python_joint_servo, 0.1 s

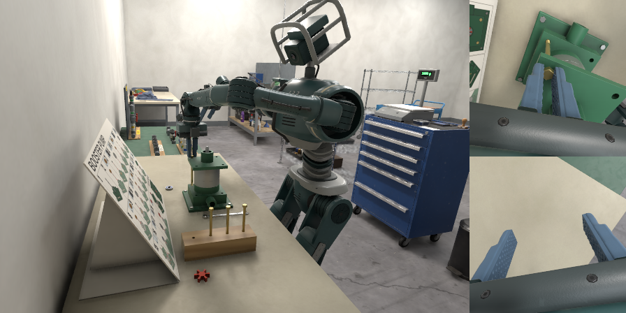R joints 135 113 -114 131 -118 101 -123, 317 -516 254, 35 -35 -87, -71 -71 0, 79. L joints 101 -6 -105 70 106 -80 -7, 455 -100 183, 0 1 -100, -98 -18 0, 12. Torso joints 433. Base. Camera 638 1021 523, -29 -91 -29, -95 29 4
right.servo_j([2.361, 1.973, -1.982, 2.281, -2.060, 1.755, -2.141])
right.gripper.move(0.079)
left.servo_j([1.763, -0.109, -1.825, 1.217, 1.851, -1.395, -0.116])
left.gripper.move(0.012)
torso.move(0.433)
base.move(0.000, 0.000, 0.000)

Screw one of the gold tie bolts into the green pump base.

left.servo_j([1.745, -0.101, -1.798, 1.214, 1.835, -1.412, -0.573])
left.gripper.move(0.000)
